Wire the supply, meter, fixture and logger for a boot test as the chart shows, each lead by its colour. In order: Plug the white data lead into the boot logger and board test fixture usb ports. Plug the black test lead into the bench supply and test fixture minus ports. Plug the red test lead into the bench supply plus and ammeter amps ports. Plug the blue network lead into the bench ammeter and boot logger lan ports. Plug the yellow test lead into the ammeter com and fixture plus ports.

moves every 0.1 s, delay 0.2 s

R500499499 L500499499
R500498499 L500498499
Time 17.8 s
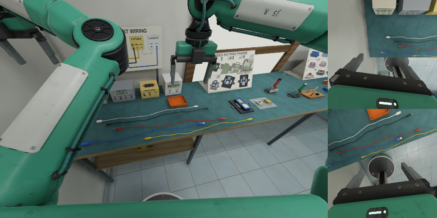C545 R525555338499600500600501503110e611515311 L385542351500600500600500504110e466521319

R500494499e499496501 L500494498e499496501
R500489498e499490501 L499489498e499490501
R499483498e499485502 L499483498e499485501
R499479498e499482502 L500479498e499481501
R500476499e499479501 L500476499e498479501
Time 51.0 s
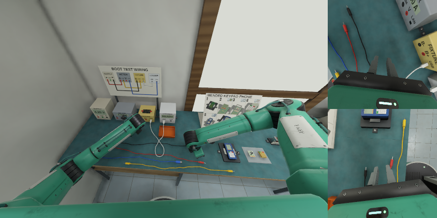C545 R564674321542591504510500400022e622577314 L445674361465591524556500583025e399634283

R543500470500519499503 L506500494500490500500
R541500471500518499500 L505500494500492500500e509501504
R537499473500517500500 L504500495500494500500
R528499479500513500500 L503500497500496500500
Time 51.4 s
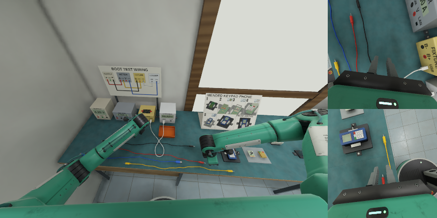C545 R582674308542591493482500402025e638575299 L447674359462591518543500590025e403636284

R518499486500509500500 L502500498500497500500
R509499492
R502499497e500498500 L499499499
Re497499504
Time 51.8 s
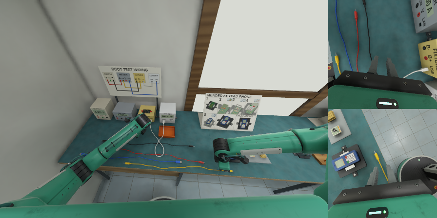C545 R593674301539591485465500406025e646574289 L449675359461591516538500593025e405637285

hold
hold
hold
R498499499 L498500499
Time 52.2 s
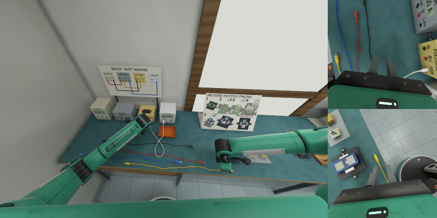C545 R593674301539591485465500406025e646573289 L449674358461591516538500593025e405637285

hold
R498499499
hold
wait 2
L499499499e513510493
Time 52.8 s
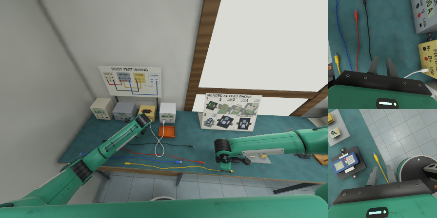C545 R593674301539591485465500406025e646573290 L448675358461591516538500593025e405637284

Le525520484
Le532523480
Le535521481
L499499499e536518482
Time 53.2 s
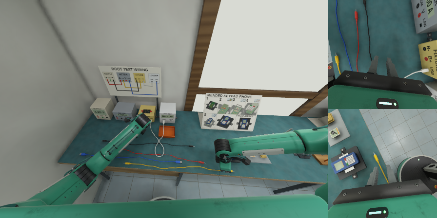C545 R593674301539591485465500406025e646573290 L449674358461591516538500592025e413643279

Le538516483
L498499499e537512485
Le524506491
hold
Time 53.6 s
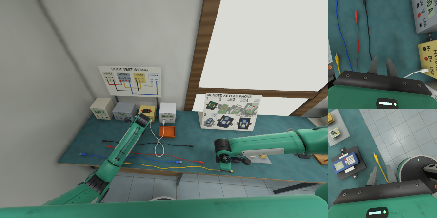C545 R593674301539591485465500406025e645573290 L448674358462591516538500592025e428650271

hold
hold
B504502507
L500499499500499500500 B511506522
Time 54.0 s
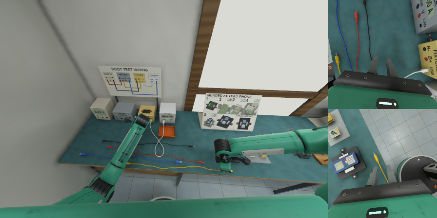C545 R593674301539591485465500406025e645573290 L448675358461591516538500592025e430651270

B519512539
L496502502 B526517553
R496499502 B531520562
B532520565
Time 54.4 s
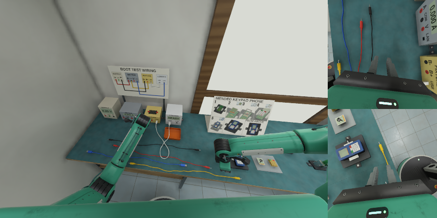C544 R592675301539591486465500406025e644574291 L447674359461591516537500593025e429651271

B529519560
B525516552
B518512538
B509506520
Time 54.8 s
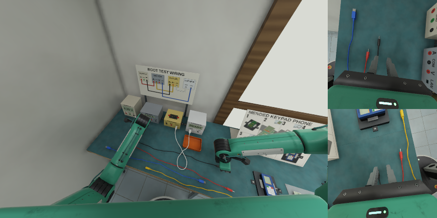C545 R593674300539591485465500406025e646573289 L449675358461591515537500593025e431651269

hold
hold
hold
hold
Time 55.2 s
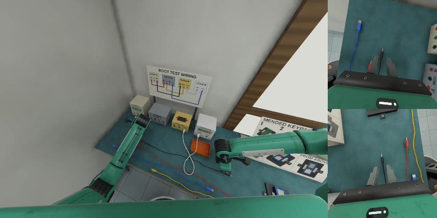C545 R593674300539591485465500406025e645573290 L448674358461591516537500593025e430651270

hold
hold
hold
hold
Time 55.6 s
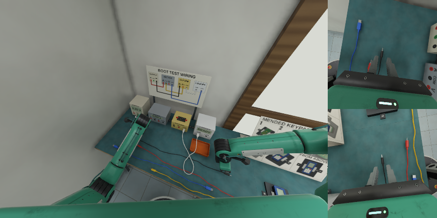C545 R593674301539591485465500406025e645573290 L448675358461591515537500593025e430651269

hold
R502506498 L497507500
R504514497500501500500 L496516501
R507522496e501515494 L495523501
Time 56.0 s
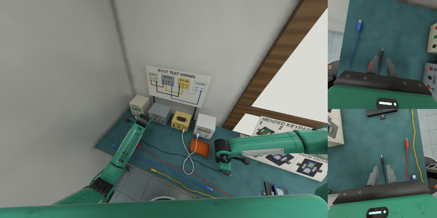C545 R593676301539591485465500406025e645574290 L448676359461591516537500593025e430651270

R509526496500501500500e501517493 L494526501
R510527495500502499500e499516496 L493528501500499500500
R508525496e498511500 L494526501
R505521496 L495522501
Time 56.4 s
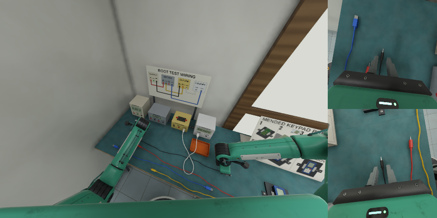C545 R597686299539590484463500407025e645580288 L446687359461591515537500593025e429652267

R503514498 L497514500
R501506499 L498507499
hold
hold
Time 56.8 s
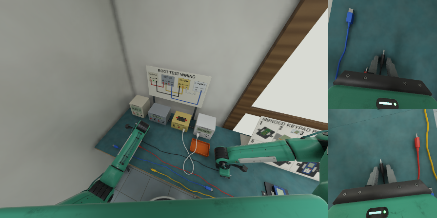C545 R599693299540590484462500407025e644583288 L445694360461591515536500593025e430652266

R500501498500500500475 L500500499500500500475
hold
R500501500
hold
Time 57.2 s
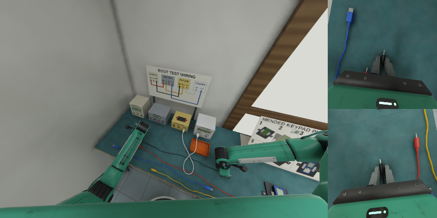C545 R599693299540590484462500407011e644583289 L445694360460591515536501593011e430652267

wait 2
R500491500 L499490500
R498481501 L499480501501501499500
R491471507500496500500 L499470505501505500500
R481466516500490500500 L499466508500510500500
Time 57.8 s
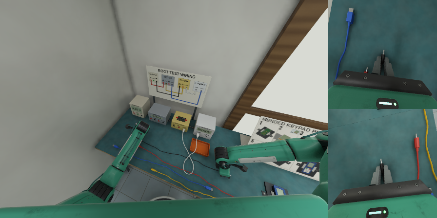C545 R599691299540590484462500407010e645581287 L445691360461591515537500593011e429652267

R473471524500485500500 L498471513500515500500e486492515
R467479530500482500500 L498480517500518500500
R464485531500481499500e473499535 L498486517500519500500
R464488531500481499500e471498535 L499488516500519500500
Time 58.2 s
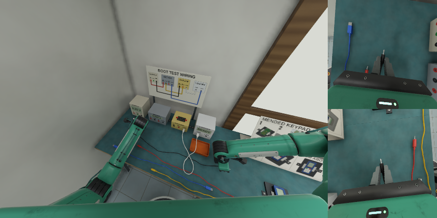C545 R590679307541591491478500402011e641578295 L444679365464591522552500585011e424649272

R465490528500481500500e471498531 L499491514500519500500
R464492528500481501500e470498529 L498491514501519500500
R463494528501481500500 L498494514501519500500
R463496527501481500500 L497496513500518500500
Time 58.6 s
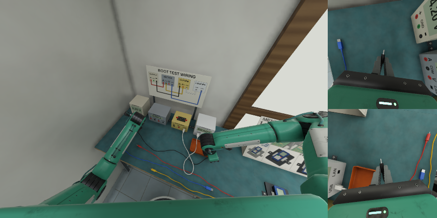C545 R576674320543590503507500400010e629577308 L444675372471591531574501567011e418647275

R463499526500481500500 L498498512500518499500
R463500526500481501500 L498500512500519499500
R464501526500482501500 L498501511501519500500
R463501526500481500500 L497501511501519500500
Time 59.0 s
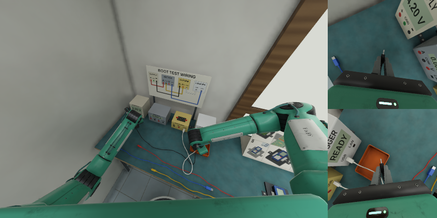C545 R560673332540590514535500406010e616577318 L444674377481591537589500545011e412644277

R463501525501481500500 L497501511500519500500
R463501525501481501500 L497501511500518500500
R463502525500481501500 L498502511500518500500
R463502525500481500500 L498501512501519500500
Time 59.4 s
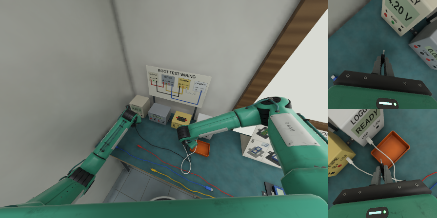C545 R545674343534590525559500419010e603577325 L443675383492591541598500518011e406641278

R464501525500481500500 L498501511501519499500
R464502526500481500500e471496510 L498502511500519500500
R465505529501481501500 L500504515500519500500
R469509533501482501500 L502507520500518500500
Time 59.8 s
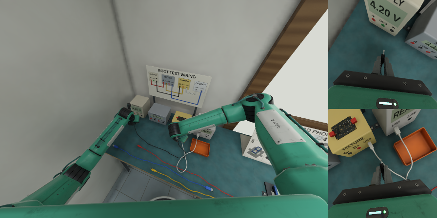C545 R529675355526591533579499439010e591577329 L442676388504591542599500490011e401637281

R481517537500486501500 L506515526501514500500
R491521537500490500500 L510521531501511500500
R500518528500494500500 L510519525
R504512516 L507511515500502500500
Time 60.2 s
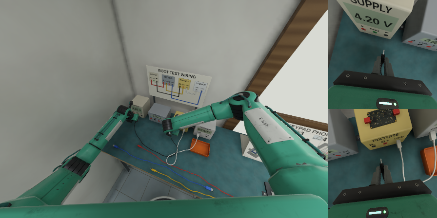C545 R518681370517591539591500460010e582580331 L444682398514591539594500466011e406632290

R504506507501500501500 L503505505
R502502502 L502501502
L501500501
R501500500
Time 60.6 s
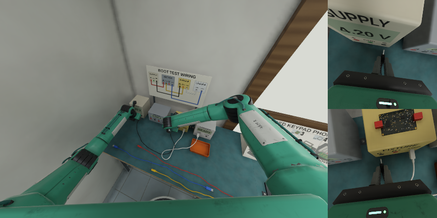C545 R518686377516591540593500463010e580582330 L445687404516591539593500463011e409631294

hold
hold
hold
hold
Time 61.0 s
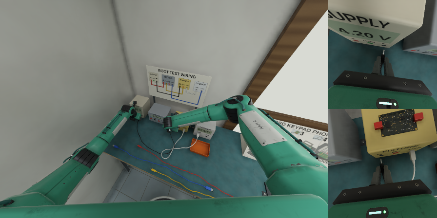C545 R519687377516591540593500463010e580582331 L446687405516591539593500463011e410631294

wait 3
R503499501499499500500 L500500503
R505499504498499501500 L501501508
R506499505 L502500509500500501500
R504499505 L503499507
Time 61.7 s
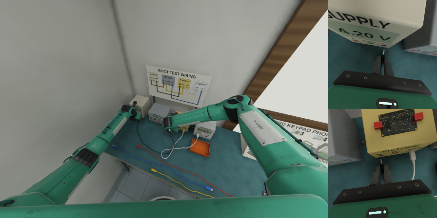C545 R520687378515591539593500463010e581582331 L445687406516591539593500463011e411630296

R503499505 L502498505
R502499505 L502498504
R503499507 L503498507
R504499509 L504498510
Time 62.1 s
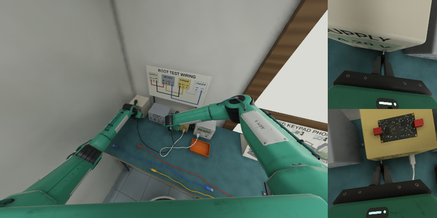C545 R521687380514592538593500463010e582582331 L446688409515591538593500463011e414628299

R505499512 L505498512
R505500512 L506497515
R506500515 L507496517
R507500517 L508496519
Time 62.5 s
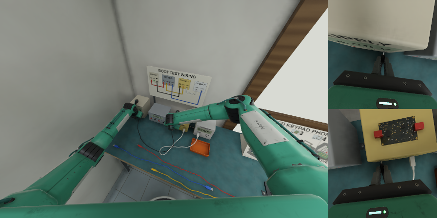C544 R522686383514592536593500463010e582582332 L447688411514592536593500463011e417626303

L507496517
R506500515503499499500
hold
L504496509
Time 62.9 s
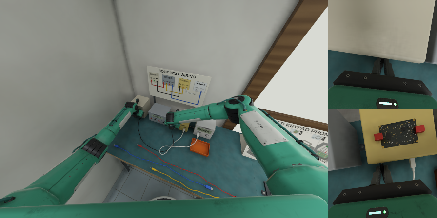C544 R522686384514593535593500463011e582582333 L448688414514592536593500463011e419624306

R503501507 L503496506
R502501503 L501496502
R501501500 L500496499
R500500497 L499496496
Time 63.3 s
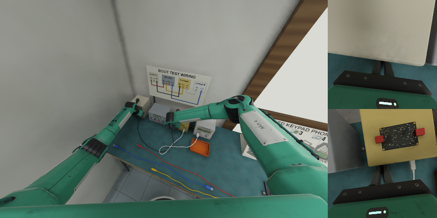C544 R522686384515592536593499464010e582582332 L448688414514592537593500463011e418625304

R500500497 L499496496
hold
hold
L498496492
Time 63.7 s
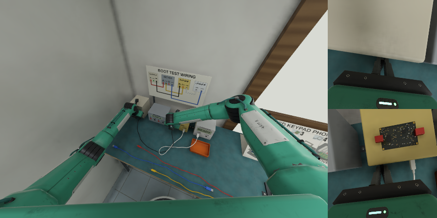C545 R522686382515591538593500464010e582581330 L447688411515591538593500463011e416627300

L496497487
L496498486
L498499487
L500499489
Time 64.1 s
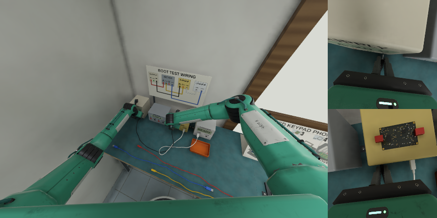C545 R522686383515591538593500464010e582582330 L446687409515591539593501463011e413629297

L501498491500500499500
L501498493
L501499495
hold
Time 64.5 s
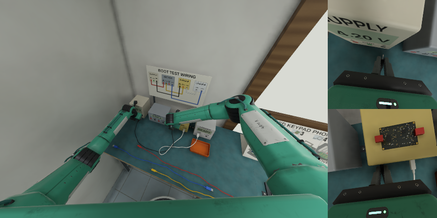C545 R522686383515591538593500464010e582582330 L446687405516591539593500463011e410631294

hold
hold
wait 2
L499500498498500501500
L497502497495500503500
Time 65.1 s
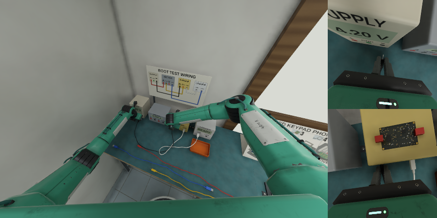C545 R522686383515591538593500464010e582582330 L446687404516591539593500463011e410631294

L496504496492500504500
L496505495490500504500
L495506495490500504500
L495507495491500504500
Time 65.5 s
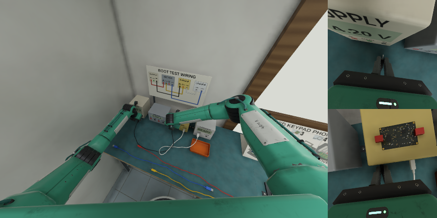C545 R522686383515591538593500464010e582582330 L445689403511595529593500463011e413628298

L497509496494500503500
L499509497
L500505498
L500501499500500500513
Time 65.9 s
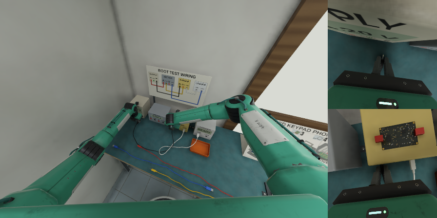C545 R522686383515591538593500464010e582581330 L443693402508598520593500463011e416626301

L500499499
hold
hold
L500497498
L500492498501500499500
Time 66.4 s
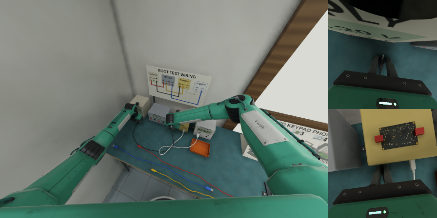C545 R522686383515591538593500464010e582582330 L443694402508598520593500463024e417626301

L499487497502500499500
L497486492506500498500
L495487487509500496500e475512478
L494488485510500495500
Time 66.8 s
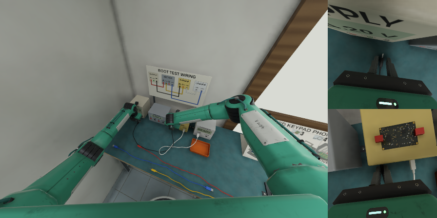C545 R522686383515591538593500464010e582581330 L443690401509597524593500463024e412628298

L494488487510500496500
L497492490508500497500
L499494493505500498500
L499496496
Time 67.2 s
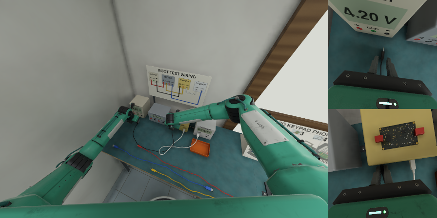C545 R522686383515591538593500464010e582582330 L441686396514592537593500463024e403633287

L499497497501500499500
L500499498
hold
hold
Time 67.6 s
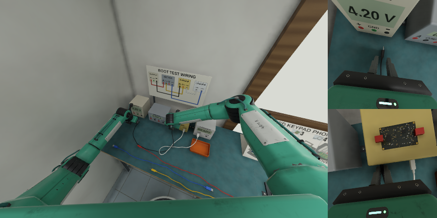C545 R522686383515591538593500464010e582582330 L441685395516591539593500463024e401634285

hold
L502504502
L503511507500500500497
L505517510
L505519510
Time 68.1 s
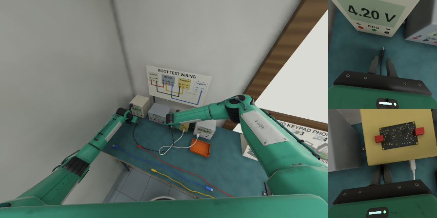C545 R522686383515591538593500464010e582582330 L441687396516591539593500463024e403634287

L503516507
L502511503
L501505500
L501505499500500500479
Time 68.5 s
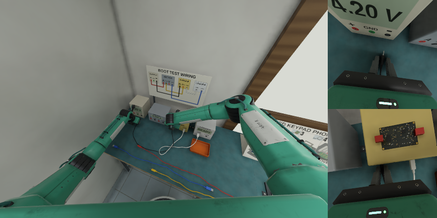C545 R522686383515591538593500464010e582582330 L442694400516591539593500463020e407633290

hold
hold
hold
hold
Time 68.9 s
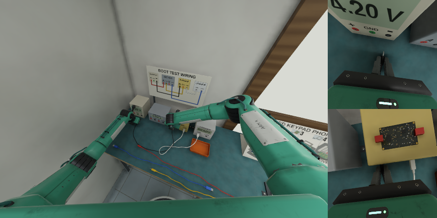C545 R522686383515591538593500464010e582582331 L442694401515591539593500463011e408633290

hold
L502499499
L502493499
L505485503
L508479507
L509483507
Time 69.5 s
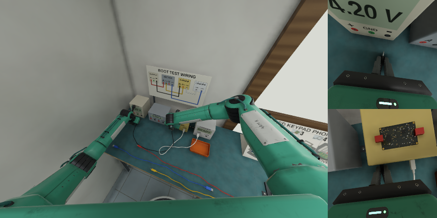C545 R522686383515591538593500464010e582581330 L443692400516591539593500463011e407633290

L507490505
L504496503
L502496502
hold
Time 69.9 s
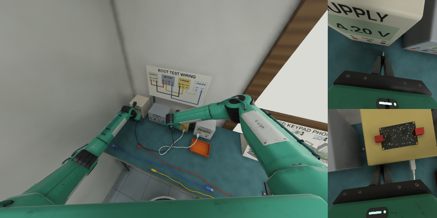C545 R522686383515591538593500464010e582582330 L446687403516591539593500463011e409631293

hold
hold
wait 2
L500500504
L499500509501499500500
